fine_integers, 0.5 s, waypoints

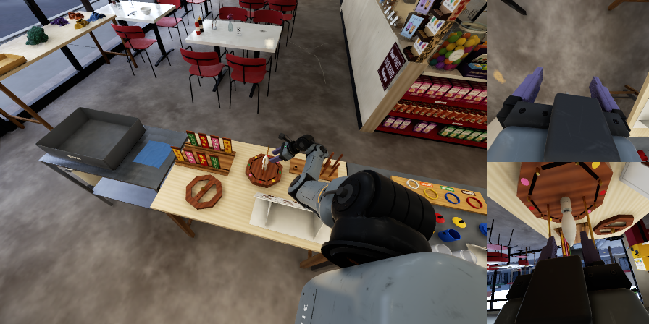R 285 -693 174, 62 7 -78, -12 99 0, 48. L 276 168 259, 18 0 -98, 0 -100 0, 94. Base. Head -66 55. Camera 189 -66 991, 23 -53 -82, -91 -41 0
28462,-69257,17421,-1524,24617,488,4774,27579,16793,25942,-31264,-23,-2877,9400,0,0,0,-11495,9582

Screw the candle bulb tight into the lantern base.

30987,-68619,19833,-5538,29506,400,4774,27622,16843,25969,-31261,-21,-2879,9400,8,3,0,-11491,9583
